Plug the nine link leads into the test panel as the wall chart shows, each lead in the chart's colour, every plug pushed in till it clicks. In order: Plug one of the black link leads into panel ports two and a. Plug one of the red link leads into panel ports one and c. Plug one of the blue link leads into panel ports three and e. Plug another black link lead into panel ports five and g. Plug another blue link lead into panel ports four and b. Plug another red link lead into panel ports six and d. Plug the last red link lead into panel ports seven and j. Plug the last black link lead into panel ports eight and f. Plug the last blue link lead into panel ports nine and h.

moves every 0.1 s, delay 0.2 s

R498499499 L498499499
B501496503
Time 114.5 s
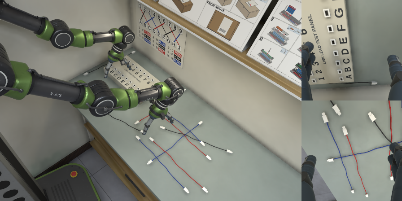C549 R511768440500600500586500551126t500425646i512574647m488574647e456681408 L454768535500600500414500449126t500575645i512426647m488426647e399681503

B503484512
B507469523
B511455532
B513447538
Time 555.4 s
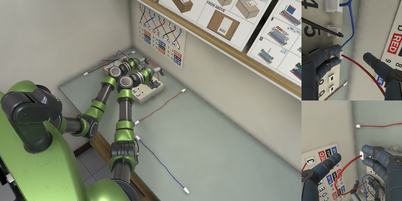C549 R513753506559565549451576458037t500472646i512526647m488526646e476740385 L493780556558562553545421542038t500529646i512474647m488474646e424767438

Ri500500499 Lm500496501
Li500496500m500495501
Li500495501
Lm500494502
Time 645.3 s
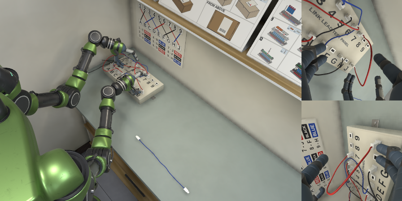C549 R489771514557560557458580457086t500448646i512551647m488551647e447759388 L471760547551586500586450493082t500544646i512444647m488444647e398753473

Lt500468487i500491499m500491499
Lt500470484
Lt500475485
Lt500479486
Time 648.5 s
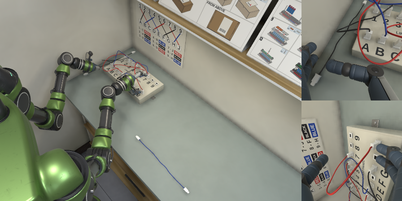C549 R489771514557560557458580457086t500448646i512551647m488551647e447759389 L421783562538563568584507447026t500473616i512431646m488431646e377773451

hold
hold
hold
L500510499499500499500
L500521500
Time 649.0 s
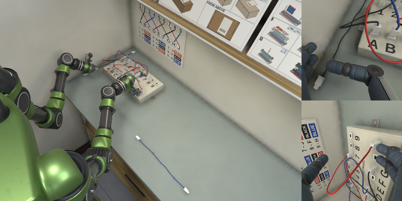C549 R489771514557560557458580457086t500448646i512551647m488551647e447759388 L419787564537564567583510445026t500473616i512431646m488431646e376772453

L499527499
L499525499
L500520499
L500515499
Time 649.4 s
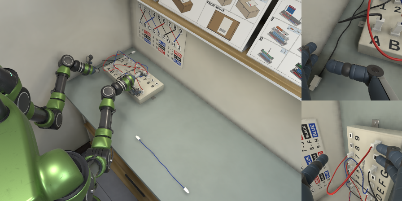C549 R489771514557560557458580457086t500448646i512551647m488551647e447759388 L419792564538564567583509445026t500473616i512431646m488431646e376772452

L500511499
L500508498
L500505498
hold
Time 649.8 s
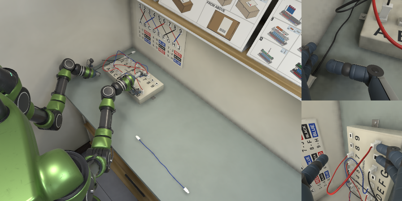C549 R489771514557560557458580457086t500448646i512551647m488551647e447759388 L419798564538564567583509445026t500473616i512431646m488431646e376773451

hold
L500499499
hold
hold
L500499499
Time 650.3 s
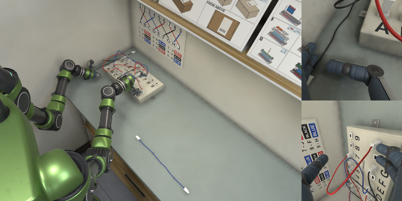C549 R489771514557560557458580457086t500448646i512551647m488551647e447759388 L419800564538564567583509445026t500473616i512431646m488431646e376773451

L500500499
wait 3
L500500499
L500501499
hold
hold
L501500490m500500501
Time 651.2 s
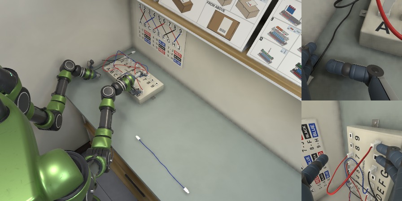C549 R489771514557560557458580457086t500448646i512551647m488551647e447759388 L419800564538564567583509445026t500473616i512431646m488431646e376773451

L503499482m500501501
L504499474
L505499472m500504502
L505499471m500506502
